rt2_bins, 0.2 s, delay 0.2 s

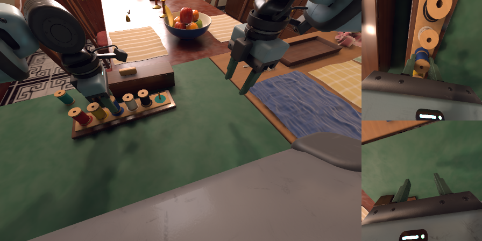R 446 -254 907, 0 1 -100, -100 -8 0, 60. L 534 114 840, -1 0 -100, -100 -9 1, 31. Base. Camera 227 -21 1137, 52 -16 -84, -30 -96 0

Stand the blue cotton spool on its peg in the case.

0 128 128 128 128 128 128 116 127 128 124 128 128 128 254 128 128 128
